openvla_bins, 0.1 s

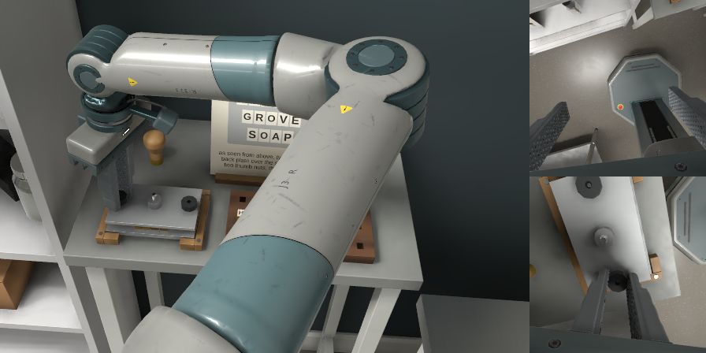R -231 30 872, -12 66 74, -45 63 -64, 23. L -444 -50 541, -6 70 72, 98 17 -9, 128. Camera 1611, 6 -69 -72

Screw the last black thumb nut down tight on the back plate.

128 128 128 126 155 157 1 128 128 128 128 128 128 255
